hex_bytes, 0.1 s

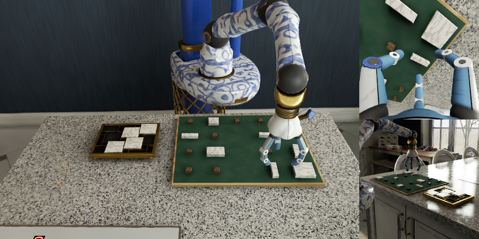R 260 630 709, 1 100 0, -8 0 -100, 73, tips 0 -45 147, 38 22 147, -39 22 147. Base. Camera 694, -3 56 82, 100 5 0

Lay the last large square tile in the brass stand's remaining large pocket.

8CB82481D80C7EC8207C1800800800800800800800800800800800800
